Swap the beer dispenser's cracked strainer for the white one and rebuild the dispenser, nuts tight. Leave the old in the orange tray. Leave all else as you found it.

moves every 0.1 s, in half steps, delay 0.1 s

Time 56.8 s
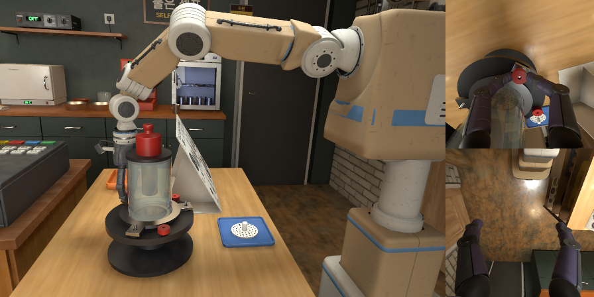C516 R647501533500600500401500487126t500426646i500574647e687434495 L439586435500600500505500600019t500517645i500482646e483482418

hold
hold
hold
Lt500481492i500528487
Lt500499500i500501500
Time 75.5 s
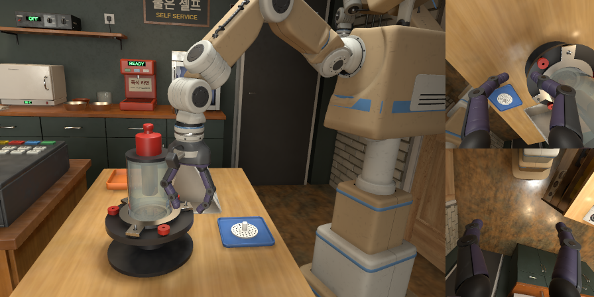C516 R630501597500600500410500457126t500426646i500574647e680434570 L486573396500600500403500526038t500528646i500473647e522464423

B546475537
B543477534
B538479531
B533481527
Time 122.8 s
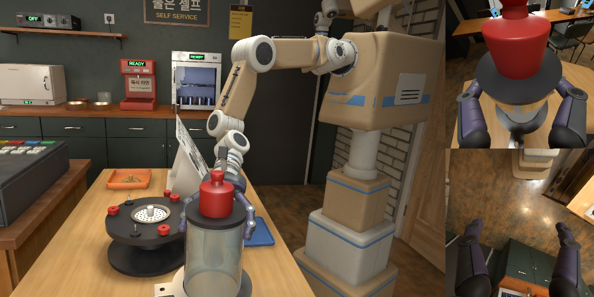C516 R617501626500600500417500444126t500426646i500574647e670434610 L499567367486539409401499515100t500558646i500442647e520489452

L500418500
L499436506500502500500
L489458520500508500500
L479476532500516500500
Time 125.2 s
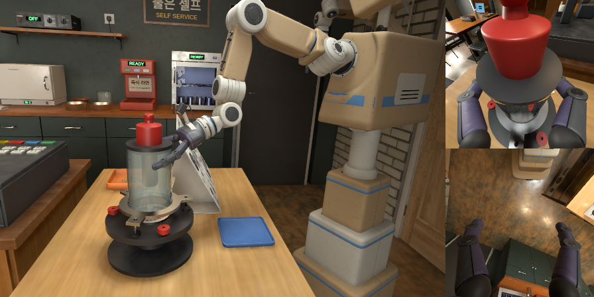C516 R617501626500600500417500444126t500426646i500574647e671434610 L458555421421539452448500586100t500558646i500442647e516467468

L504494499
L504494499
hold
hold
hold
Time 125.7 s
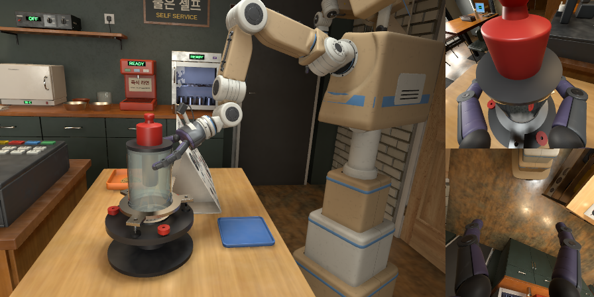C516 R617501626500600500417500444126t500426646i500574647e670434610 L458555421421539452448500586100t500558646i500442647e516467468

L504496499
L503502500
L503504500
L504504499
L504504499
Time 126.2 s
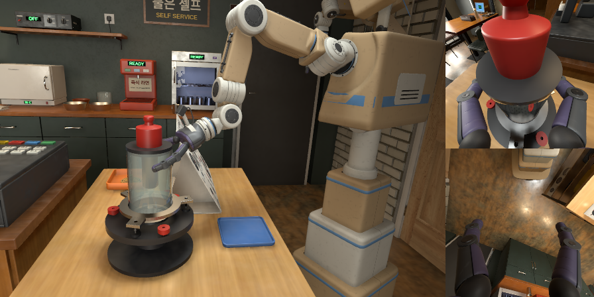C516 R617501626500600500417500444126t500426646i500574647e670434610 L458556421421539452448500586100t500558646i500442647e516469467

L504504499
L504504499
L504504502
L504504502
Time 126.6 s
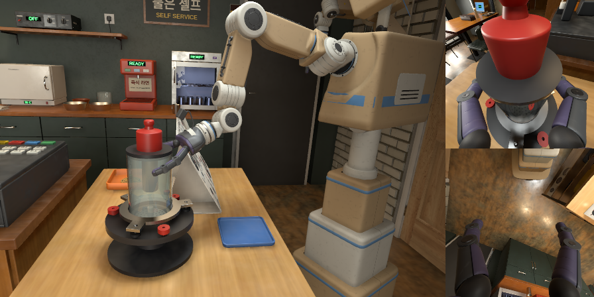C516 R617501626500600500417500444126t500426646i500574647e671434610 L458559421421539452448500586100t500558646i500442647e516471466

L504502499
L504498499
hold
hold
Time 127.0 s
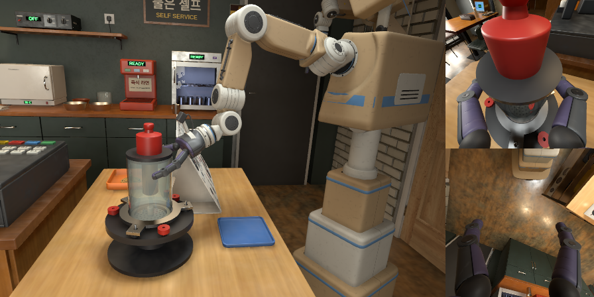C516 R617501626500600500417500444126t500426646i500574647e671434610 L458561421421539452448500586100t500558646i500442647e516472465

L506496501498502501500
L506498501
hold
hold
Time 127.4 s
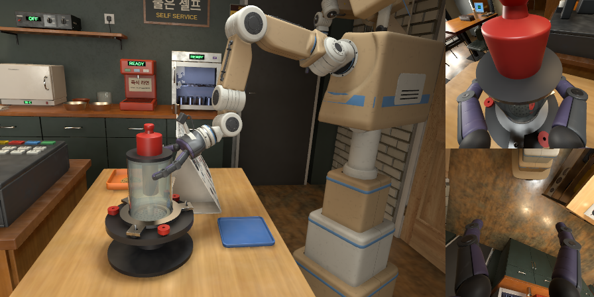C516 R617501626500600500417500444126t500426646i500574647e671434610 L458561421421539453449500586100t500558646i500442647e516473465

L503498500t500478501i500534499
Lt500499500i500500501
Lt500502500i500498500
L503498498t500504500i500497500
Lt500512499i500491500
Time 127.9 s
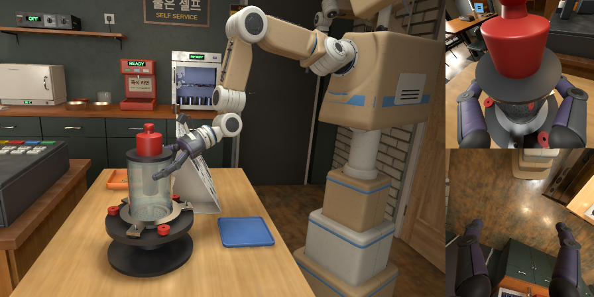C516 R617501626500600500417500444126t500426646i500574647e670434610 L458561421421538453449500586104t500560646i500439647e516473464

Lt500514499i500485499
Lt500509500i500491500
Li500498499
Li500502500
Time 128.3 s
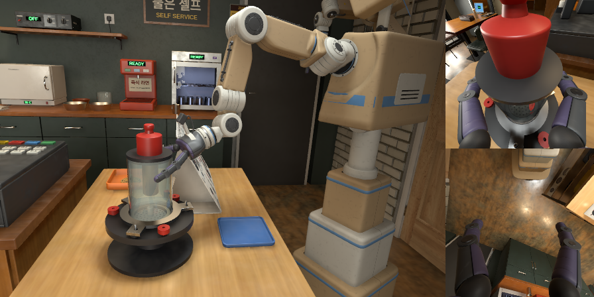C516 R617501626500600500417500444126t500426646i500574647e670434610 L458561421421539453449500586126t500574646i500426647e516473464

Lt500499500
hold
hold
Le505500489
Le509500479
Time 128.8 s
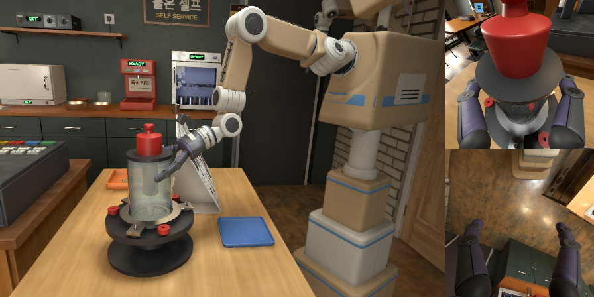C516 R617501626500600500417500444126t500426646i500574647e670434610 L458561421421539453449500586126t500573646i500428647e516473464

Le514500471
Le515498470
Le517500469
L503496500e515502472
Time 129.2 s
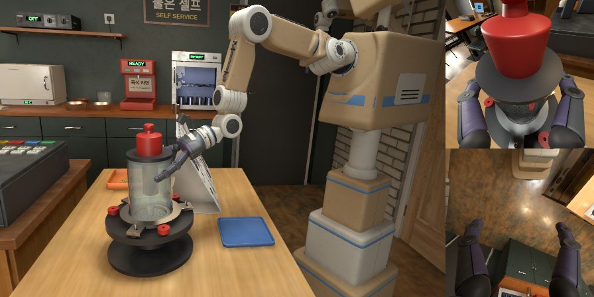C516 R617501626500600500417500444126t500426646i500574647e670434610 L458561421421539453449500586126t500573646i500428647e518473459

Le514502475
L507496503t500494500i500506500e512502479
L525494512t500488500i500512500e510498486
L544492525t500489500i500512500
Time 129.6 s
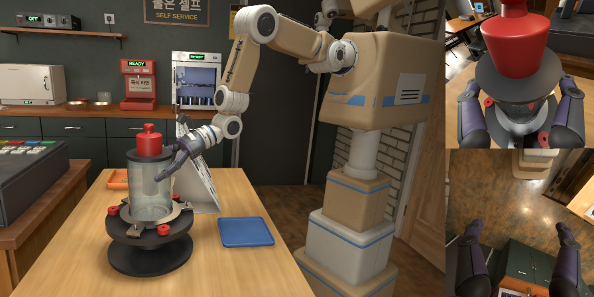C516 R617501626500600500417500444126t500426646i500574647e670434610 L458561421421539453449500586125t500571646i500430647e521473454

L564490536t500491500i500511500
L577492537500498500500t500494500i500511500
L579494523500492500500t500495500i500511500
L575494506501488502500t500495500i500511500
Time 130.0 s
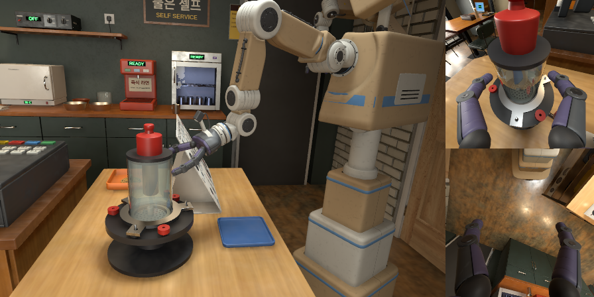C516 R617501626500600500417500444126t500426646i500574647e670434610 L470560428421539452448500586097t500558646i500445647e523470453

L565494491500488503500t500493500i500511500
L561496482498488501500t500492500i500511500
L557498477500486500500t500492500i500512500
L557498477500486500500t500492500i500512500e556516444
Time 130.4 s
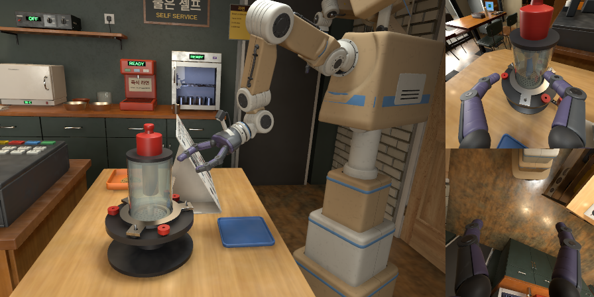C516 R617501626500600500417500444126t500426646i500574647e670434610 L484560427425538446442500581075t500550646i500458647e530472443

L565498471501484502500t500492500i500512500e546510458
L579498449500478500500t500492500i500505500e546504465
L590498427500472500500t500489500i500505500e545496471
L584498414500472500500t500488500e535488480
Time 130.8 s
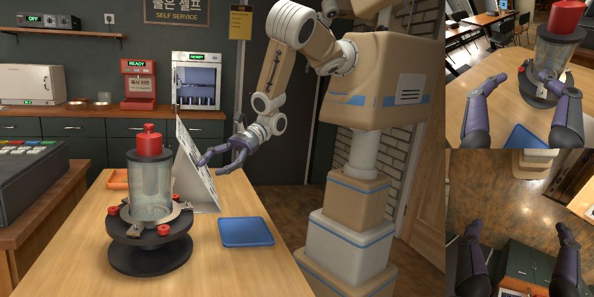C516 R617501626500600500417500444126t500426646i500574647e670434610 L498560420433539437432500573053t500540646i500471647e541474433

L570496415500474500500t500494499i500512497e526486489
L550496428500480500500t500497500i500501500e519486492
L530496452500486500500t500498500
L514496475
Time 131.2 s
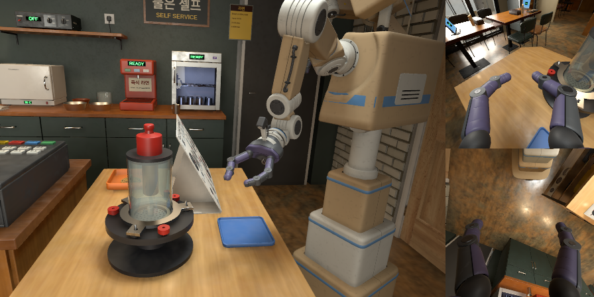C516 R617501626500600500417500444126t500426646i500574647e670434610 L513560403445538426420500560036t500530646i500478646e545471431

hold
Li500499500
hold
hold
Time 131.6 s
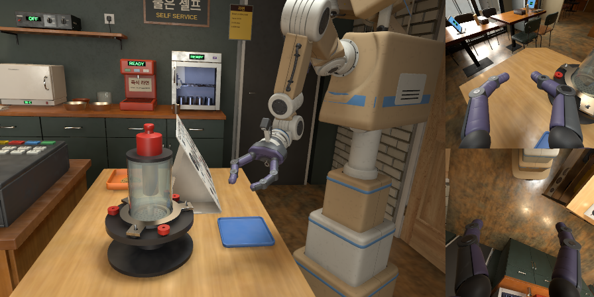C516 R617501626500600500417500444126t500426646i500574647e670434610 L514560400447539424418500557038t500528646i500474647e547471430

hold
L502498499
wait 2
L504498499
B498501498
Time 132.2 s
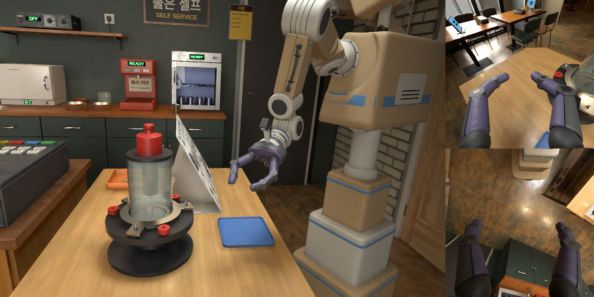C516 R617501626500600500417500444126t500426646i500574647e670434610 L514560399447539424418500557038t500528646i500473647e547471430

B493504494
B486509489
B480513484
B475516479
